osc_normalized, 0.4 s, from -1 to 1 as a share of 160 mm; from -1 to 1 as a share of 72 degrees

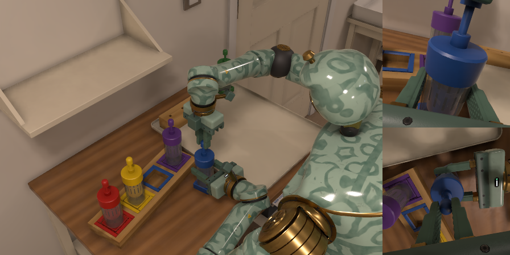R 474 7 189, 1 0 -100, -99 13 -1, 17. L 481 4 82, 97 -18 -15, -18 -98 1, 54. Base. Camera -66 707 1017, 48 -58 -66, -79 -61 -4

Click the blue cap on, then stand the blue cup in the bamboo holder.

[0.003, 0.000, -0.027, 0.000, 0.000, 0.000, 1.00, 0.002, 0.000, -0.002, 0.000, 0.000, 0.000, 0.20, 0.000, 0.000, 0.000]
